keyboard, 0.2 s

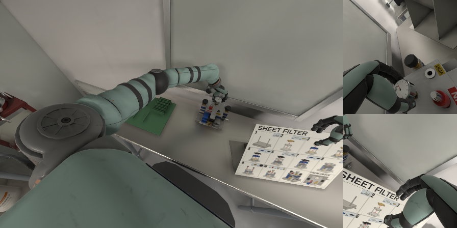R 467 337 160, 0 100 0, 53 0 85, 43, tips 12 12 104, 18 67 105, 3 67 106. L 280 508 475, 0 100 0, -100 0 7, 37, tips 14 -14 105, 18 -65 105, 3 -64 106. Base. Head 33 54. Camera 673, 0 81 59, 100 0 0

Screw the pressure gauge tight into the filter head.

L> r1 q14 z2 thumb 0 1 0 index 0 -1 0 middle 0 -1 0
